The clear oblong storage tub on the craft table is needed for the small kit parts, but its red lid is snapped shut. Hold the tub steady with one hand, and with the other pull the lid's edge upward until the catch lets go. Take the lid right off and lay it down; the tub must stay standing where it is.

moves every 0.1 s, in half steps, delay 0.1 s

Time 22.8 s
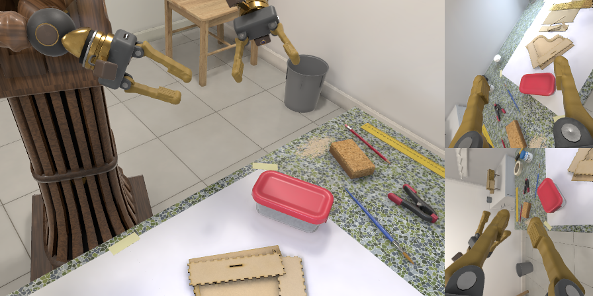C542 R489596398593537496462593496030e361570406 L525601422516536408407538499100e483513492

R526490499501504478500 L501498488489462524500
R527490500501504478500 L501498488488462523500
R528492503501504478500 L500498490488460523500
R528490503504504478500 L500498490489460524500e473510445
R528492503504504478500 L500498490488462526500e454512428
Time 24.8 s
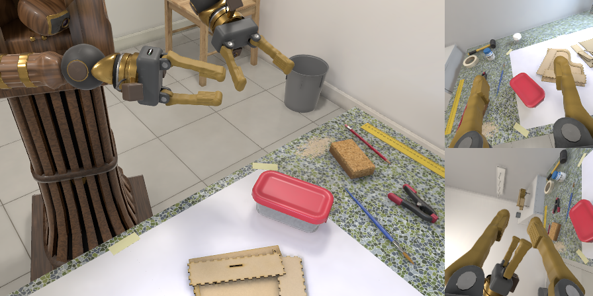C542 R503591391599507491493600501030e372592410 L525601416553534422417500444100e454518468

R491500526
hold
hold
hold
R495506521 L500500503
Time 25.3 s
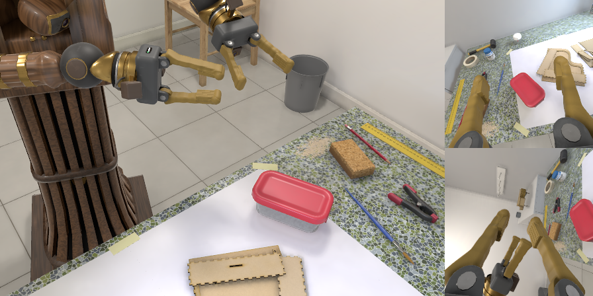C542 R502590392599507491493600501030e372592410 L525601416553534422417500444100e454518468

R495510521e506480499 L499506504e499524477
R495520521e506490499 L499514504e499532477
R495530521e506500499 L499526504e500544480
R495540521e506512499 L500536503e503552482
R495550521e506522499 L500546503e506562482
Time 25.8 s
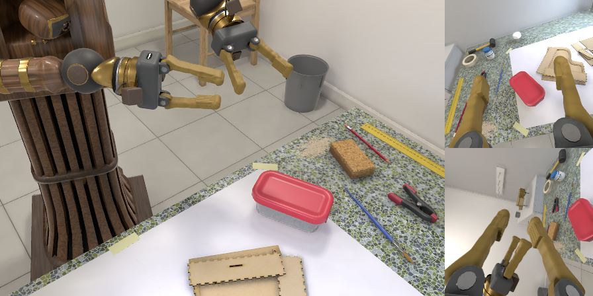C542 R502594392599507491493600501030e372594410 L525604417553534422417500444100e454520467

R495560521e504532501 L500554503e507568478
R495566521e504536501 L500560503e509572474
R495562521e504534501 L499556504e507570478
R496558519e506532499 L499554504e507568480
R495556521e506528499 L499552504e506566482
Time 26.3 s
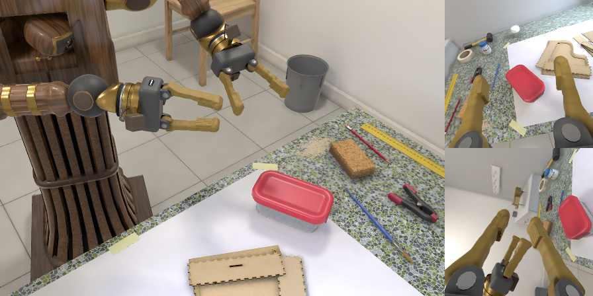C542 R502607392599507491493600501030e372608410 L525618417553534422417500444100e455534466

R495552521e506526499 L500550503e505564484
R495552521e506526499 L500550503e502564484
R496554519500500500500e506528499 L500550503e502566484
R496556519e506532499 L499552504e503568482
R496554519e506530499 L500550503e504566485
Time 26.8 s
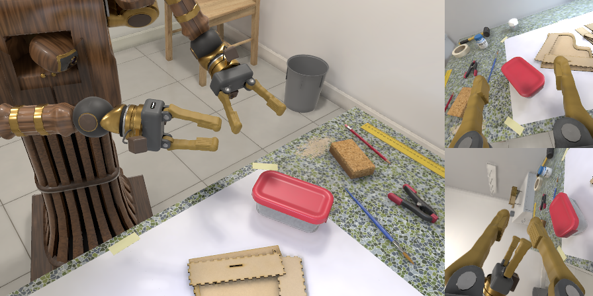C542 R502617392599507490493600501030e372617410 L525628416553534422417500444100e455543466

R495554516e506532499 L499550504e504566485
R495554516e506530499 L498548503e502564487
R495554516e506530499 L498550503e504566485
R497556518e506530499 L500552503e505566484
R497552518e506530499 L500550503e504566485
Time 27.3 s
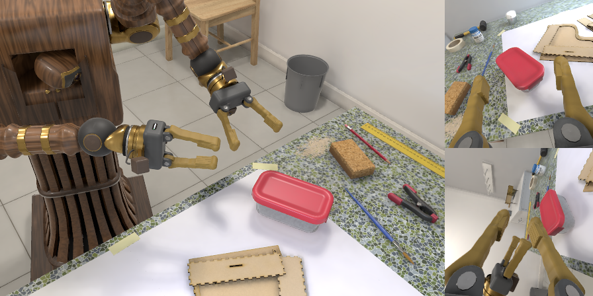C542 R502629392599507490493600501030e372629410 L525640417553534422417500444100e455555466

R495556516e504534501 L500552503e505568484
R495554516e504532501 L500550503e505566484
R495554516e504532501 L500550503e505564484
R495552516e504530501 L500548503e504562485
R495552516e504530501 L499548504e504562485
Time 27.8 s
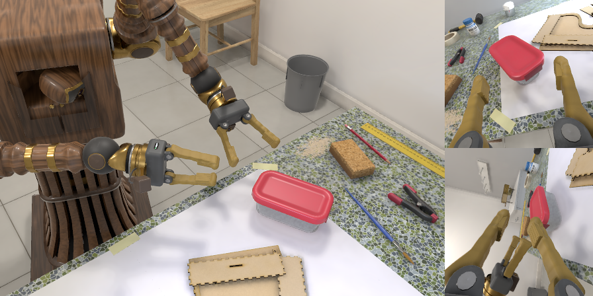C542 R502641392599507490493600501030e372640410 L525651416553534422417500444100e455566466

R495550516e504528501 L499546504e502562487
R496552515e504530501 L498548503e504564485
R496550515e504530501 L500548503e504562485
R496548515e504530501 L499546502e502560487
R496540515e504524498 L500538503e499556492
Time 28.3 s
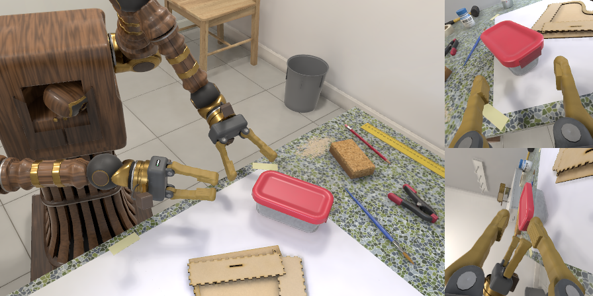C542 R502652392599507490493600501030e372653410 L525663417553534422417500444100e455580466

R494532515e504516498 L500528503e498548493
R494520515e503504500 L500516503e499536492
Re503494500 Le504522488
hold
hold
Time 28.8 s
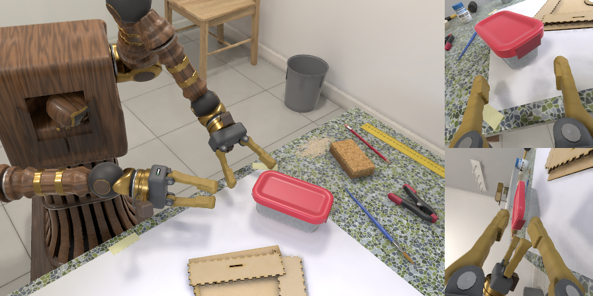C542 R502656392599507490493600501030e372657410 L525667416553534422417500444100e454584467

hold
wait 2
L517512477e510534463
L533522452e512554440
R496504515 L543524435e517562433
L541516438e520554445
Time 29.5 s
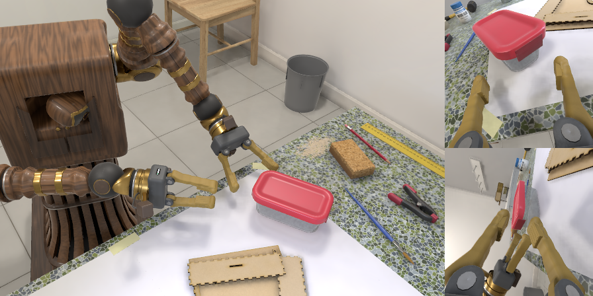C542 R502656392599507490493600501030e372657410 L528669413553534422417500444100e455587464

L533506452
L524502468
L512498484
L504498495
hold
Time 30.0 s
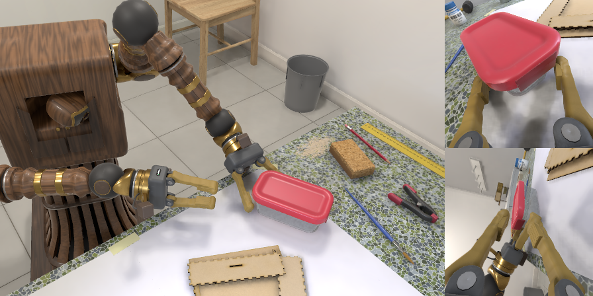C542 R502657392599507490493600501030e372657410 L535671403553534422417500444100e458593458

hold
L500498503500500500466
hold
hold
hold
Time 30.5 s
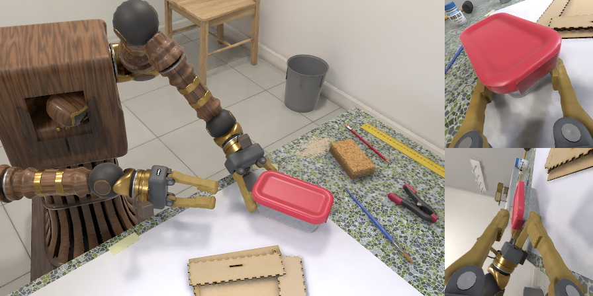C542 R502657392599507490493600501030e372657410 L535671402553535422417500444079e458593458

hold
hold
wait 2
R504504518 L494500505498508499500
R513506522 L487500508498518499500
R524510528500500500500 L480500513500526500500
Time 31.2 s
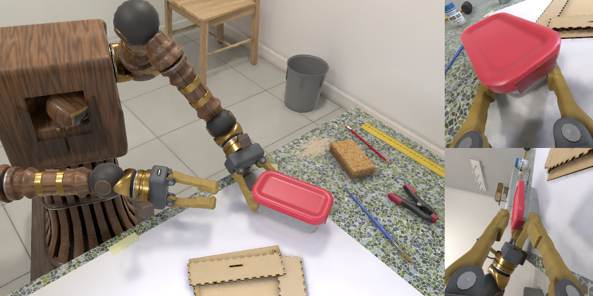C542 R503657392599507491493600501030e373657410 L534671403551534421416500446074e458593458

R529512529 L476498515500532500490
R530514530 L475498517501534498500
R530512527 L475498517500534500500
R524510525 L476498515500530500500
R517508525 L482498511500524500500
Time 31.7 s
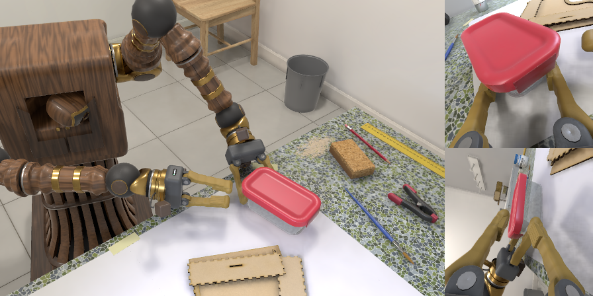C542 R511659395599507491493600501030e381655415 L529671406529534411405500469073e468590464

R508506523 L488498509
hold
L498498503500502500500
hold
hold
R502500521
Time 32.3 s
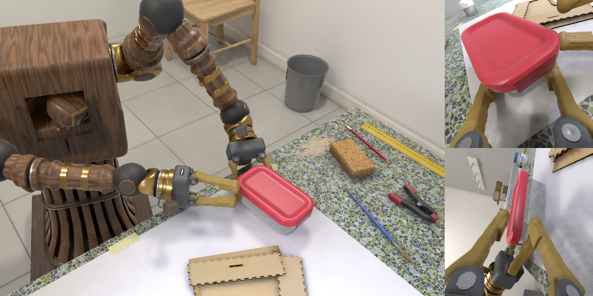C542 R513660396599507490493600501030e384654417 L528671406524534409403500475073e471589466

R511500526500502500500
R513498527
R508500526
R500500520
hold
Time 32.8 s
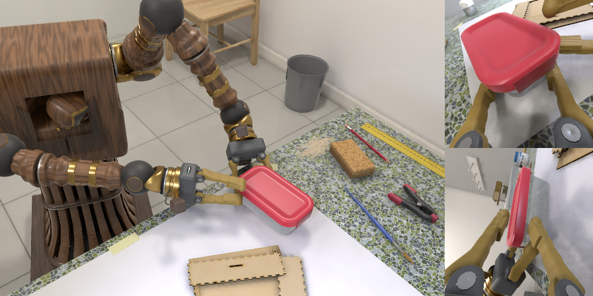C542 R517660398599507490493600501030e387653420 L527671406524534409403500475073e471589466

hold
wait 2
R490496517 L498502503
R493492517
R493490517 L498504503
R491488518 L498506503
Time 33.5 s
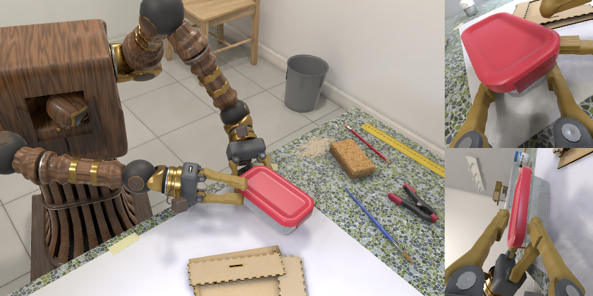C542 R517659398599507490493600501031e388651420 L528671406524534409403500475073e471590466

R490488517 L498508503
R490488517 L499510502
R491492518 L499510502
hold
hold
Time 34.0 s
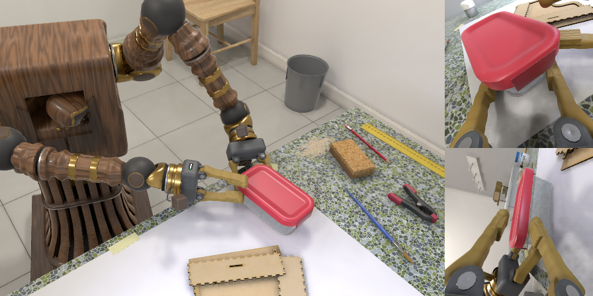C542 R518658397599508490492600501031e388649421 L528671406524533409403500475073e472590465

R490496517
hold
R487498518
R484506515 L497504500
R478516513 L500498500
R465516517 L504498498503492500500
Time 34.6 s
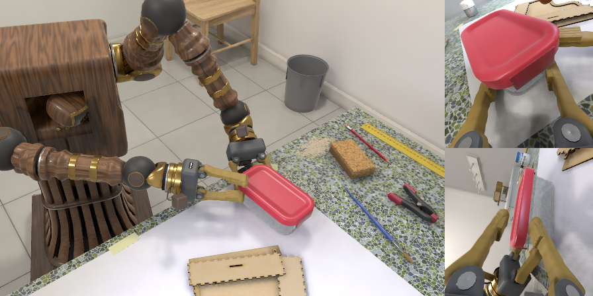C542 R517657398599507490493600501031e388650420 L528671407523533409403500475072e472590465

R449508512 L511496496500484500500
R432492512500502500500 L515496494500476500500
R417478508e429554462 L519496491500470500500
R410470503498500499500e424538461 L522498491500466500500
R410462498498500499500e423512460 L522498491500464500500
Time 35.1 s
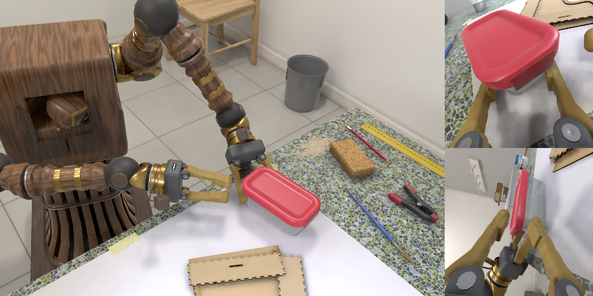C542 R507657397599507488493600501030e378664414 L530671405534534413407500463071e467590464

R421462499 L524502495501466498500e432548440
R436466500 L518500496500470500504e408572422
R457478501 L511498496498480499500e418574429
R478488503 Le452552454
hold
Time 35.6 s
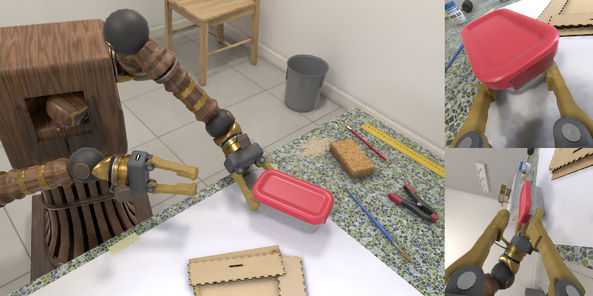C542 R491650395599506488494600500030e364666408 L534672403554535423418500443071e451598453

hold
L499496502500500500500
hold
hold
hold
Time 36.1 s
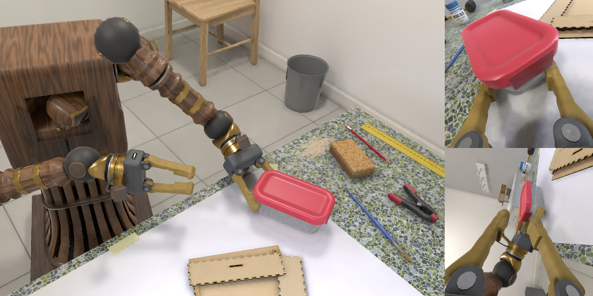C542 R490649395599506488494600501030e363665407 L535671403555534424419500442071e449599452

hold
hold
hold
R500502507
hold
hold
R500500507
hold
hold
L500498503500500500529
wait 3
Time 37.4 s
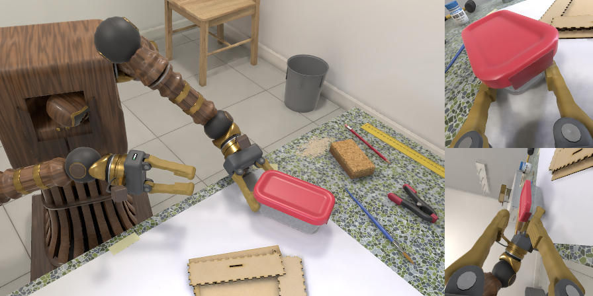C542 R491649394599506488494600501030e363665407 L535671403555534424419500442071e449599452

hold
hold
hold
hold
L496500505502498501500
L490500510505496506500
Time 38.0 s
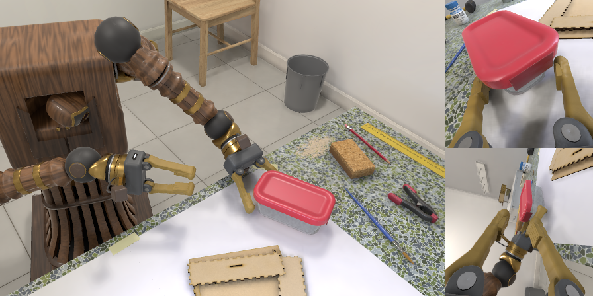C542 R491649395599506488494600501030e363665407 L535671403555534424419500441100e449599452

L480498517509490512500e492482514
L468494526516484519500
L460488530522480524500
L456480529525478526500
L462470521526476529500
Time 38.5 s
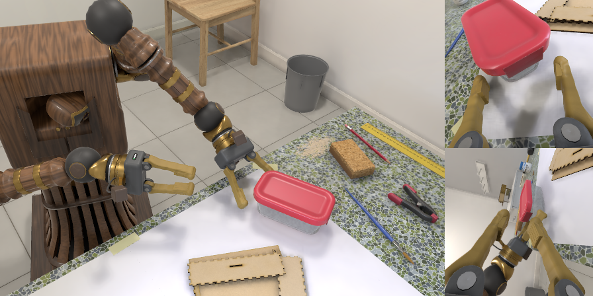C542 R491649395599506488494600501030e363665407 L529670407557548434425497434100e444592458

L478462506526476529500
L496456492526476529500
L515456484527476527500e635462570
L526458482525476526500e657488554
L536460482525476526500e656514528
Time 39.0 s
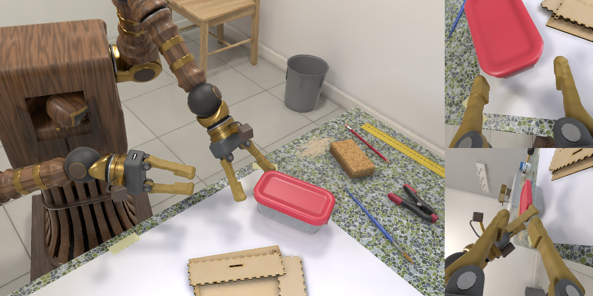C542 R491649395599506488494600501030e363665407 L527662405553573458441497419100e458577480

L537466483524478528500
L532476487521480525500e611548478
L523484492517484520500e584548467
L514492498
L504496501504496505500
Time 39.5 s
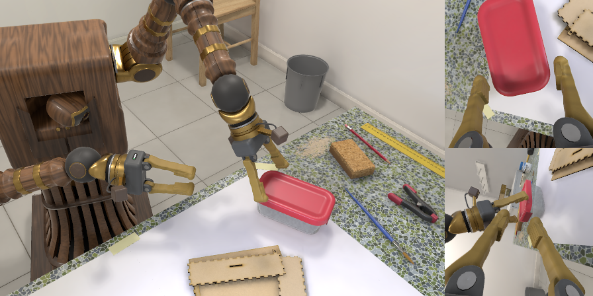C542 R491649394599506488494600501030e363665407 L534657402545586476453500412100e479581483

L500498503
hold
hold
L504506501
L510514497
L511516496
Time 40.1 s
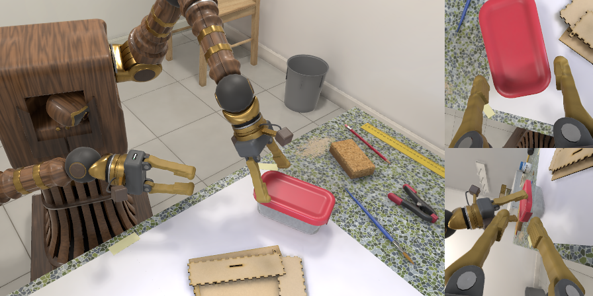C542 R491649395599506488494600501030e363665407 L535658401544587477453500412100e481582483

L508514496
hold
L502502501
hold
hold
hold
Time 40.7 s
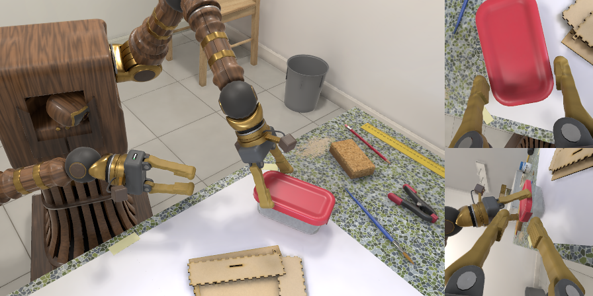C542 R491649395599506488494600501030e363665407 L536660400544587477453500412100e482583481

L498498503500500500480
hold
hold
hold
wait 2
L499488504
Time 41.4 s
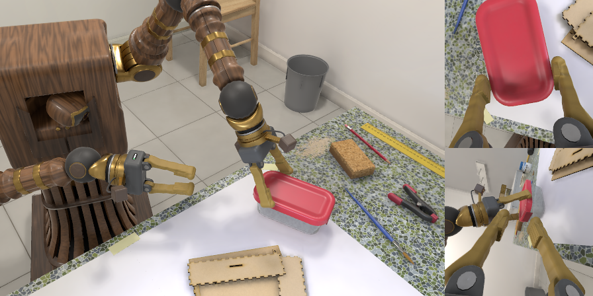C542 R491649395599506488494600501030e363665407 L536660400544587477453500412094e482583481

L499476504
L499458504
L498450503
L499460502
hold
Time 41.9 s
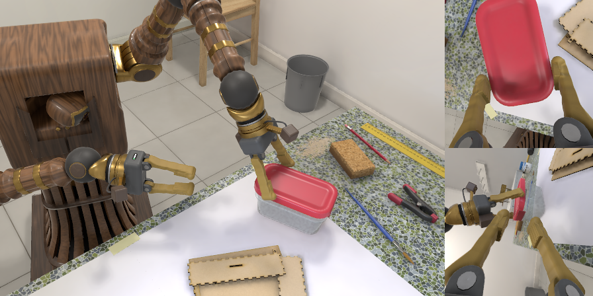C542 R491649395599506488494600501030e363665407 L536653400544587477453500412094e482582483

hold
hold
hold
L502482514500502500500
L509468529500504500500
L518464556500508500500
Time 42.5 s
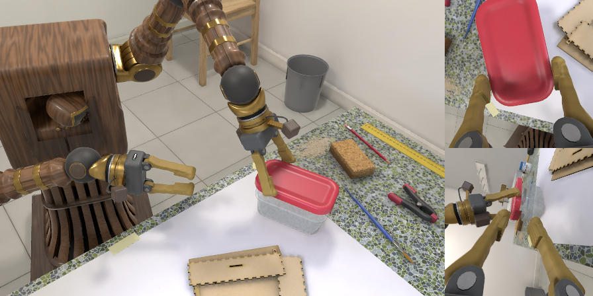C542 R491649394599506488494600501030e363665407 L537650401544587476453500412094e482582484

L526474579502510501500
L535486598502510501500
L539494609502510501500e534502568
L541508613502512501500e534506568
L536526606503512502500e512500541
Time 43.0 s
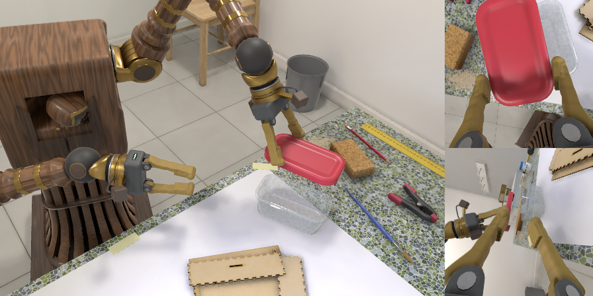C542 R491649395599506488494600501030e363665407 L543646419541587473446500416094e487579501

L526558579503512502500e508502503
L514584548503512502500e513510470
L506588522500510500500e524520458
L502586511502510501500e531526451
L499572504
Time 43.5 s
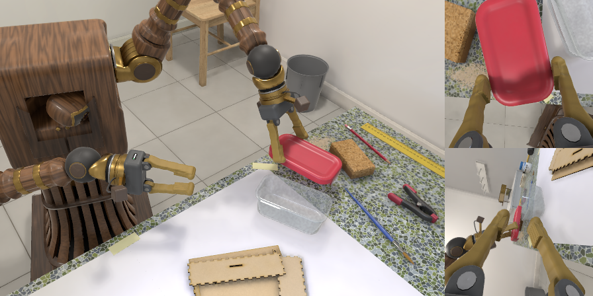C542 R491649395599506488494600501030e363665407 L548663432537588471438500421094e489579508

L499552502500506500500
L498536503500504500500
L498524503
hold
L498508503
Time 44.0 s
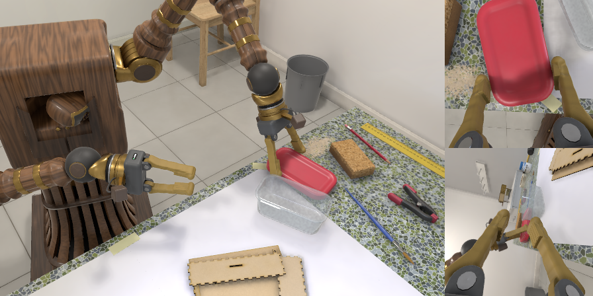C542 R491649395599506488494600500030e363665407 L548671432536588470436500423094e492581506

hold
hold
L498508503502500501510
hold
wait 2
L496490505
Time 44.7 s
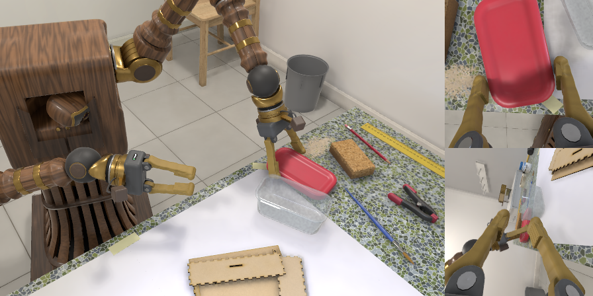C542 R491649395599506488494600501030e363665407 L548672432536589470436500423100e492581505

L493478510
L488452513
L483420517e471482506
L483402517e437470484
L484398515e421466459
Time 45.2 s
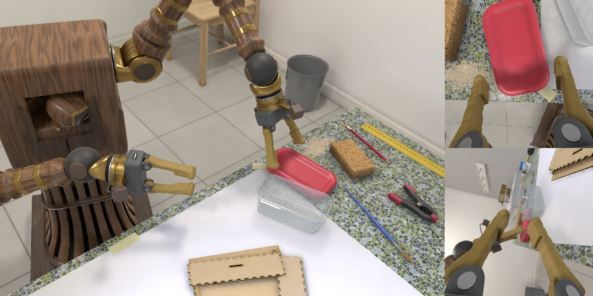C542 R491649395599506488494600500030e363665407 L545661434536589471436500423100e486577510

L488418509e434476451
L495442504e464490461
hold
hold
hold
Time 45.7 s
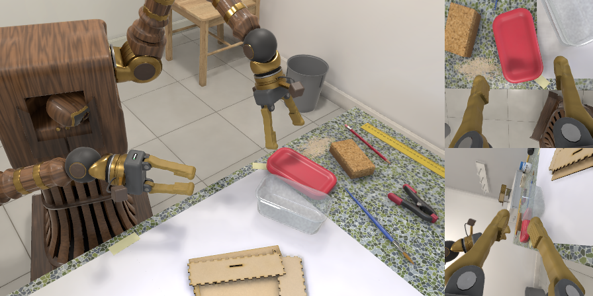C542 R491649395599506488494600501030e363665407 L544652435535589471436501423100e476573506

L500488503
R494490508500500500540
R484472508500500500540
R480464510500500500540
R486474509500500500540
R494488508500500500537
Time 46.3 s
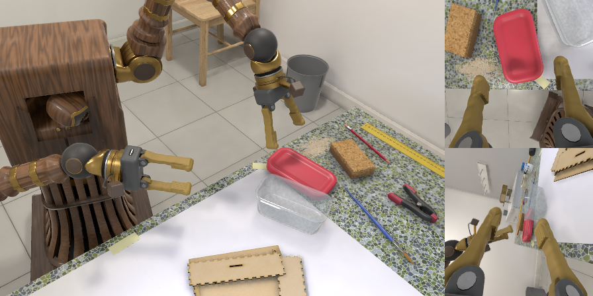C542 R488645395599506488494600501073e362663406 L544652435535589471436501423100e476573506

hold
hold
hold
hold
hold
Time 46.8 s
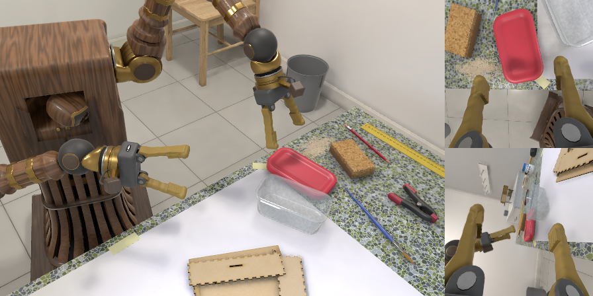C542 R488644395599506488494600501100e362663406 L544652435535589471436501423100e476573506

hold
hold
hold
hold
hold
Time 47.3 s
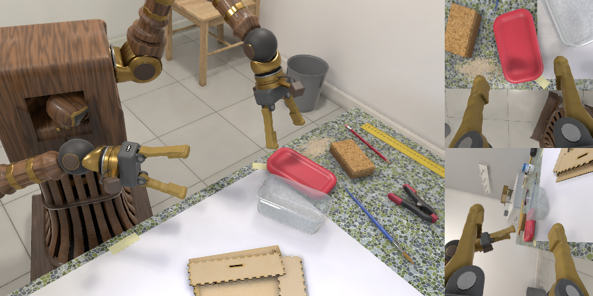C542 R488644395599506488494600501100e362663406 L544652435535589471436501423100e476573506

done
